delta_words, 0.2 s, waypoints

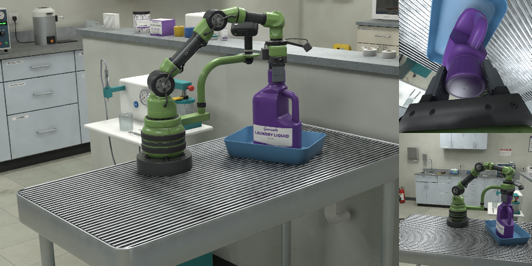R 240 379 2144, 0 100 0, 5 0 -100, 57. Camera 649, -1 25 97, 100 3 0

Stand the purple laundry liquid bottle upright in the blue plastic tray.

R down 2 tipaway 0 close 10
